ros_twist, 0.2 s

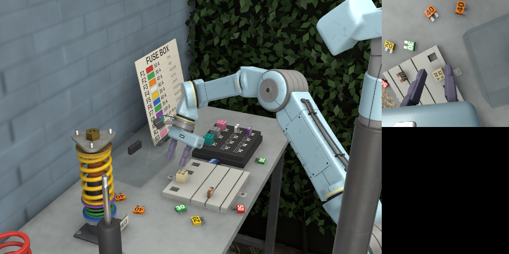R 652 208 101, -18 45 -87, 89 45 5, 38. Base. Camera -517 670 819, 82 -37 -44, -41 -91 1

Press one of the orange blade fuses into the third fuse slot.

twist: {linear: {x: -0.108, y: 0.226, z: -0.032}, angular: {x: 0.01, y: 0.14, z: 0.90}}
gripper: {position: 0.038}
cmd_vel: {linear: {x: 0.000, y: 0.000}, angular: {z: 0.00}}
